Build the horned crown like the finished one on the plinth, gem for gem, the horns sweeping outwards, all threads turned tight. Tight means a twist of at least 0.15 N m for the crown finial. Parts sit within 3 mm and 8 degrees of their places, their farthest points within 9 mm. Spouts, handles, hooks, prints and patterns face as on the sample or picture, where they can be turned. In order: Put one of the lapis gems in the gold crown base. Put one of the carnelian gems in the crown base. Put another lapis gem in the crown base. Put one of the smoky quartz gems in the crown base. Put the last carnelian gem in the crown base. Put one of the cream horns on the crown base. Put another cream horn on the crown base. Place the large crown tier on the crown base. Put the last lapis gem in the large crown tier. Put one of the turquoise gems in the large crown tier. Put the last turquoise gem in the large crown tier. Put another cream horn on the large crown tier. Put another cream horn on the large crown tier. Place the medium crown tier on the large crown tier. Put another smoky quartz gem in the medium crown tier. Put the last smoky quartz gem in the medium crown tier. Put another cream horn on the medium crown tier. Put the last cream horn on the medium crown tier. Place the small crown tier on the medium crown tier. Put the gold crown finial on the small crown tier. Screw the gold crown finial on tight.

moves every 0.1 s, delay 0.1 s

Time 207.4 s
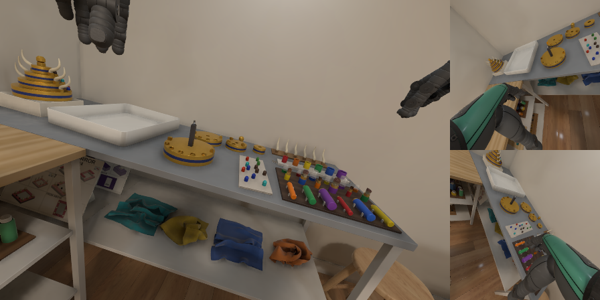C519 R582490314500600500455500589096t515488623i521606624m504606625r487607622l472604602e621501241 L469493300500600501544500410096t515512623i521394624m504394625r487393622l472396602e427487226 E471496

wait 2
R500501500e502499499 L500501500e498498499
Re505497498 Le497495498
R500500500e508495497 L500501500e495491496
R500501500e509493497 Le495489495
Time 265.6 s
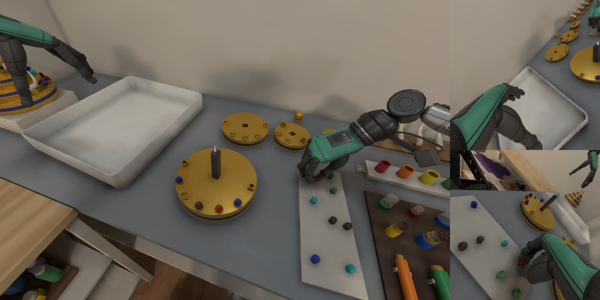C546 R557590319499600501400499497007t515535625i524558626m506558626r490540566l478539560e624538252 L418542335500600500444500417096t515512623i521394624m504394625r487393622l472396602e378519241 E497531

Rt501505498i499498499m500499499r500500499l501500499
Rt501510497i499496498m500497498r500500497l501500498
Rt501513496i499494498m500496497l501500497
Rr500500497
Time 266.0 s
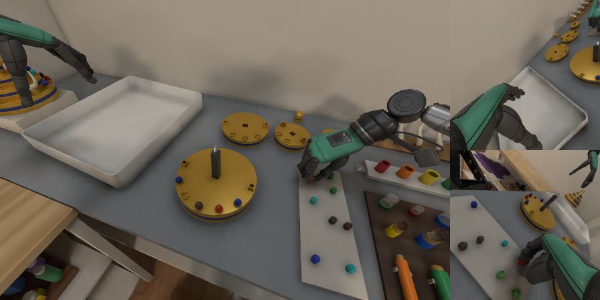C546 R557590319499600501400499497006t515537624i524557625m506557625r490540565l479539558e624538252 L418542335500600500444500417096t515512623i521394624m504394625r487393622l472396602e378519241 E497531

R500495500i498494498m499495498r500500497l501500497
R500486500t500510497r500500497
R495475496r500500497l500500498
R487466489m500495498r500500497l500500498
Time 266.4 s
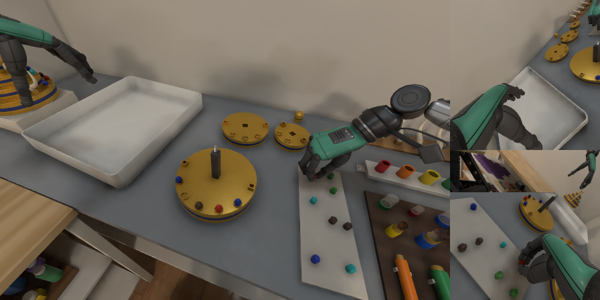C546 R557585319499600501400499497005t515538624i523558625m506557625r490540561l479539555e624537251 L418542335500600500444500417096t515512623i521394624m504394625r487393622l472396602e378519241 E497531

R476468479
R466478470r500501497l500501498
R459489464
R456494463499500500500
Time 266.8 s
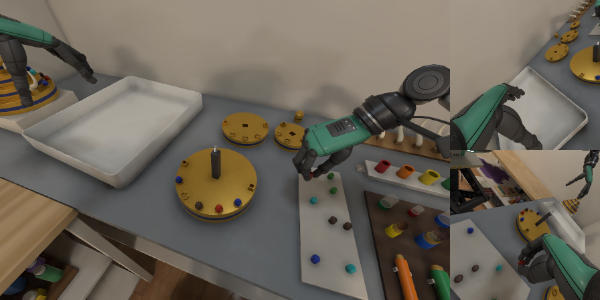C546 R545576308500600501400500497005t515537624i523558625m506557625r490541558l479540553e625535250 L418542335500600500444500417096t515512623i521394624m504394625r487393622l472396602e378519241 E497531

R453496465r499501499l500501499
R450497470e491502520
R447497478
R445496486r500502499l500501499
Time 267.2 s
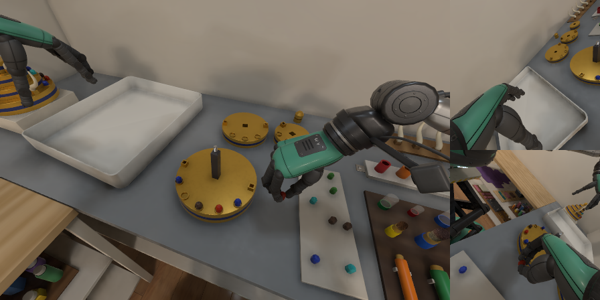C545 R525575296500600500400500497005t515537624i523558625m506557625r490541557l478541552e621536258 L418542336500600500444500417096t515512623i521394624m504394625r487393622l472396602e378519242 E497531

R443496494
R442496502
R443496509e456503547
R444497515e452500542
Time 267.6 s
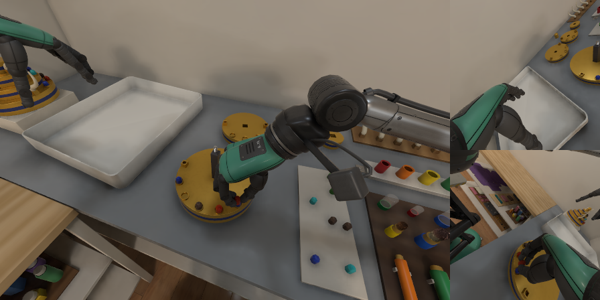C545 R502573295500600499400500497005t515537624i523558625m506557625r490543556l478542551e606539277 L418542335500600500444500417096t515512623i521394624m504394625r487393622l472396602e378519241 E497531

R446501517e452501536
R449506517e453503529
R460512513
R477516508
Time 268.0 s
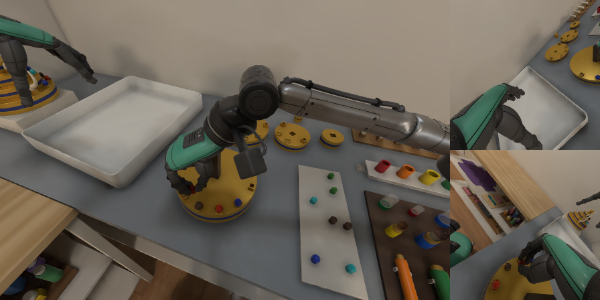C546 R483575300500600499400500497005t515537624i523558625m506557625r490543556l478542551e591540288 L418542335500600500444500417096t515512623i521394624m504394625r487393622l472396602e378519241 E497531

R492515504
R499508501t499510497
R500501501501500500500
R500500500
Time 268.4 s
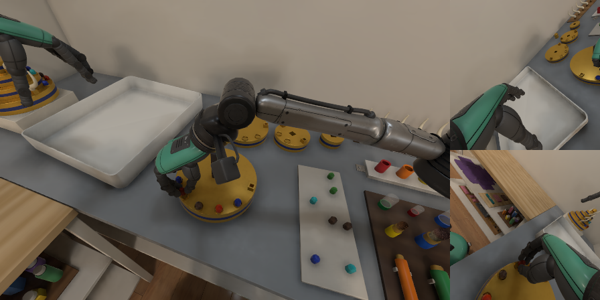C546 R479579302500600499400500497005t514537624i523557625m506557625r490543556l478542551e585542290 L418542335500600500444500417096t515512623i521394624m504394625r487393622l472396602e378519241 E497531

hold
hold
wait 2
R501503500
R502508499
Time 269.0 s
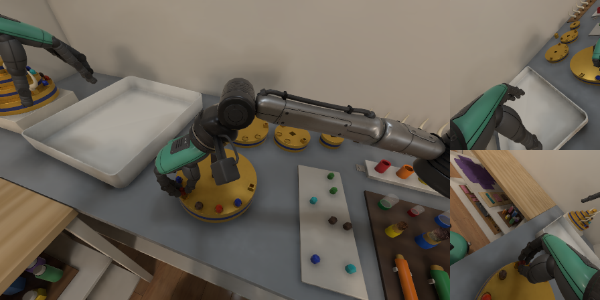C546 R479579302500600500400500497005t514537624i523557625m506557625r490543556l478542551e585542290 L418542335500600500444500417096t515512623i521394624m504394625r487393622l472396602e378519241 E497531

R501510499
R500508499t500507498i500496499m500496499
Rt500503499i500499499m500499499
R500501500t500499500i500501500m500501500
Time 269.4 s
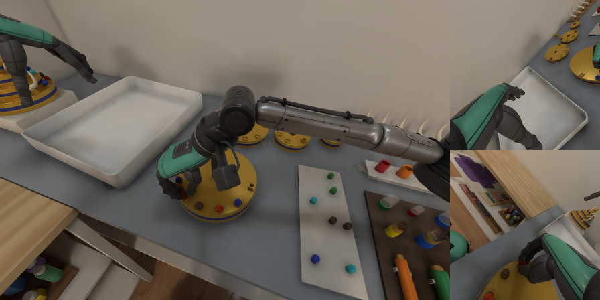C545 R479582302500600500400500497005t514537624i524557625m506557625r490543556l478542551e586544289 L418542335500600500444500417096t515512623i521394624m504394625r487393622l472396602e378519241 E497531

Rt500499500i499502500m500502500
Rt500498500i500502501m500503501
Rt500498500i500503500m500504501
Rt500496500i500504500m500506501
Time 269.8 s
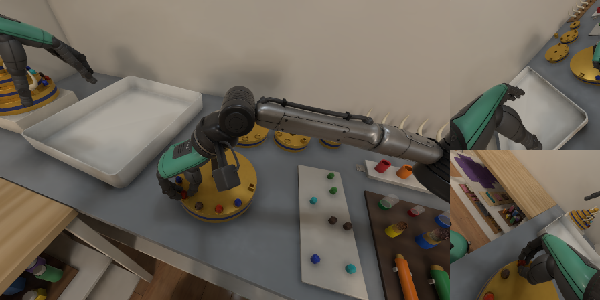C546 R480582302500600500400500497010t514534625i524560626m506558624r490543556l478542551e586544289 L418542335500600500444500417096t515512623i521394624m504394625r487393622l472396602e378519241 E497531

Rt500497500m500506501
Ri500502500m500506501
Rm500502501r500498502l500499502
R500496500t501500500i500499500m500499500r500497504
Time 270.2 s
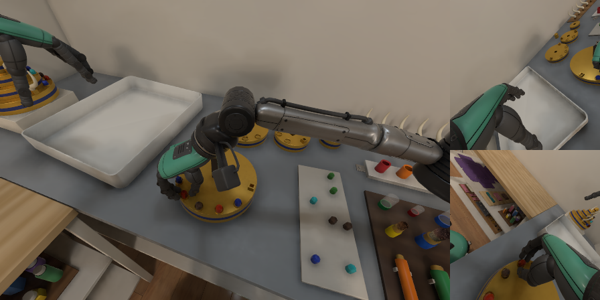C546 R480583302500600500400500497017t514532625i523563626m506564625r490543556l478542551e586544289 L418542335500600500444500417096t515512623i521394624m504394625r487393622l472396602e378519241 E497531

R500491500r500498506l501498506
R500490500t501505500i500495500m500495500r500499508l501498507
R500493500m501495500
Rt500505500i500494500m501495500
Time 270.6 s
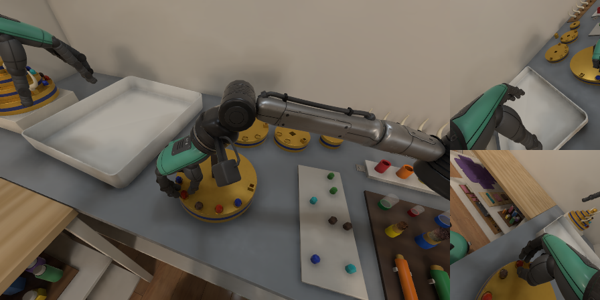C546 R480580302500600500400500497012t515534625i523560626m506561626r490540564l479539558e585543290 L418542335500600500444500417096t515512623i521394624m504394625r487393622l472396602e378519241 E497531

Rt500502499i500498499m500499499
R500501500t500506498i500496499m500497499r500500499l500500499
R500504499t500501500i500499500m500499500r500500501l501500500
R500507499t500504499i500497500m500497500r500500499
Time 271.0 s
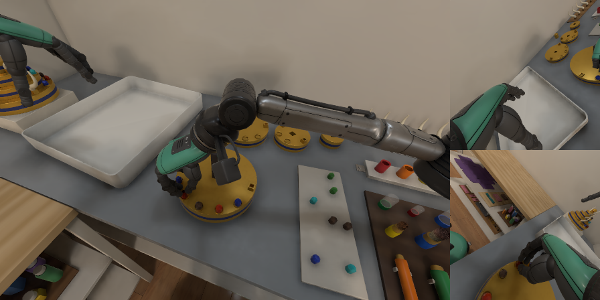C546 R479580302500600500400500497002t515539623i524555625m506557625r490540565l478539559e585542290 L418542335500600500444500417096t515512623i521394624m504394625r487393622l472396602e378519241 E497531

R501509500t501505499i499497499m500497499r500501498l500500498
R501507500t500503499i500499499m500499499r500500498l500500499
R501501500t500501500i500501500m500501500r500500501
R501491500t500499500i500501500m500501500l500500501
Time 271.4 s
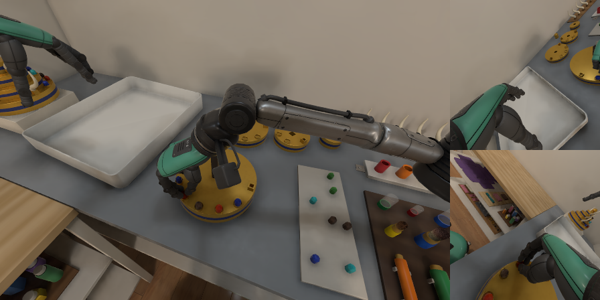C545 R480581302500600500400500497003t515539624i524556625m507557625r490540564l479539558e586543290 L418542336500600500444500417096t515512623i521394624m504394625r487393622l472396602e378520242 E497531

R500478500t500498500i500502500m500502500r500500501
R502463501t500499500i500501500m500500499e499481503
R506452502501501500500t500493500i500507500m500506500l500500501e500475503
R514448507501502499500t500491500i500509500m500508500r500500501e505474500
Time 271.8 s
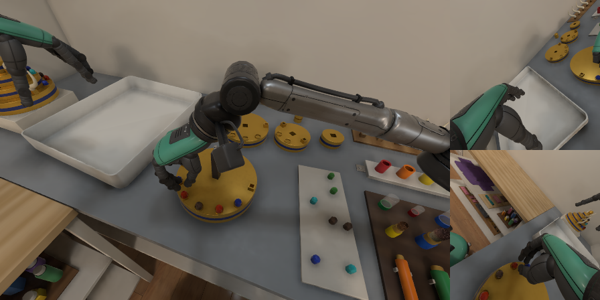C545 R481568302500600501400500497007t515537624i524558625m507559624r490540565l478539559e586537290 L418542335500600500444500417096t515512623i521394624m504394625r487393622l472396602e378519241 E497531

R524451511501502498500t500491501m500507501
R535459517502503497500
R545471521503504496500
R550482524503505495500
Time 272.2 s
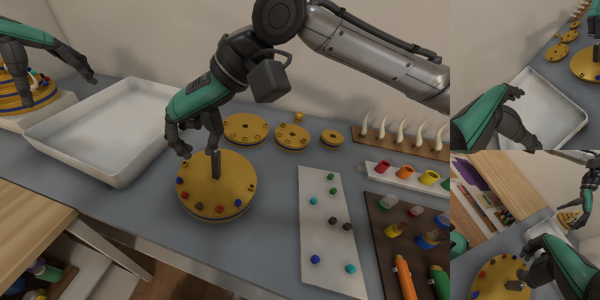C545 R494552309503600504400503501023t515528625i524566625m507566625r490540566l478539559e592530288 L418542336500600500444500417096t515512623i521394624m504394625r487393622l472396602e378520241 E497531

R552490525504505495500
R552495525504505495500e527495481
R553498525504505495500e525495480
R553499525503505495500e522497481
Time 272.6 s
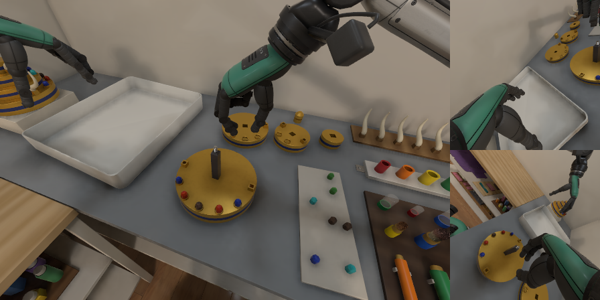C545 R515549319510599509401509509023t515528625i524566625m507566625r490540566l478539559e604528280 L418542336500600500444500417096t515512623i521394624m504394625r487393622l472396602e378519241 E497531

R553500525503505495500e519498482
R553503525503505495500
R552503526504505495500
R552506525504504494500
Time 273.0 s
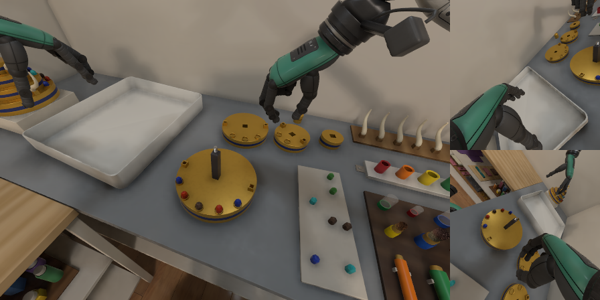C545 R534550329516598512402514515023t515528625i524566625m507566625r490540566l478539559e610528274 L418542336500600500444500417096t515512623i521394624m504394625r487393622l472396602e378520241 E497531

R552507524504504494500
R552510524503505495500
R552512525503505495500
R552514525503505495500e508500489
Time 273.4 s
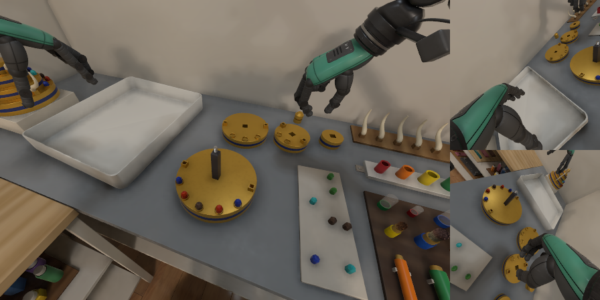C545 R555553339524596515405520523023t515528625i524566625m507566625r490540566l478539559e615530268 L418542336500600500444500417096t515512623i521394624m504394625r487393622l472396602e378520241 E497531

R551515524503505495500
R550516524503505495500
R549518524503504494500
R549520524503504494500
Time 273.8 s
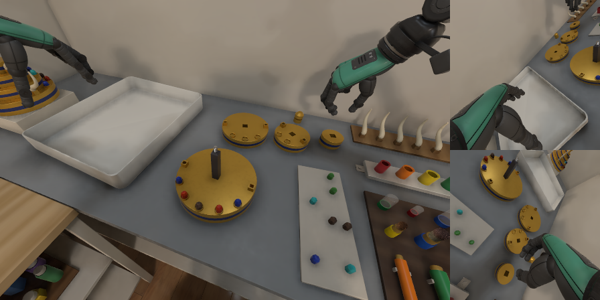C545 R579560351532593517408526531023t515528625i524566625m507566625r490540566l478539559e617531265 L418542336500600500444500417096t515512623i521394624m504394625r487393622l472396602e378520241 E497531

R549521523503504495500
R549522523503505495500
R548523523503505495500
R545525522503504495500e495503507
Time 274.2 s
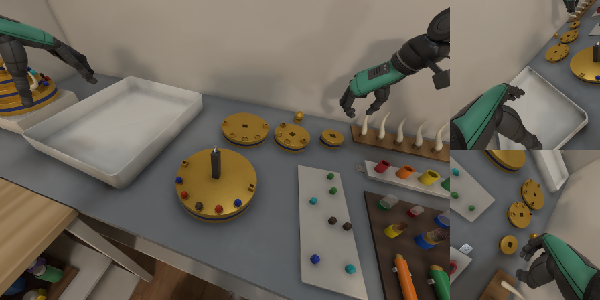C545 R599569361539590518413531538023t515528625i524566625m507566625r490540566l478539559e616533266 L418542336500600500444500417096t515512623i521394624m504394625r487393622l472396602e378520241 E497531

R542527521503504495500e494503508
R533526516502503496500
R519524510
R507516504501500499500
